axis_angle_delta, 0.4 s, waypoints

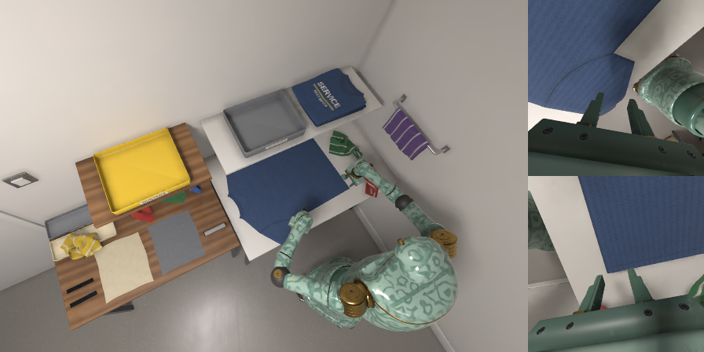R 562 -234 823, 0 0 -100, 100 5 0, 42. L 450 205 824, 0 0 -100, -82 -57 1, 42. Base. Camera 288 619 2344, 32 -24 -92, -45 -89 7

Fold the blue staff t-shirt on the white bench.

right position: 0.3 0.0 -4.2; rotation: 0.88 -0.10 -0.47 0.1
left position: 0.1 0.0 -4.2; rotation: 0.48 -0.88 -0.04 0.5
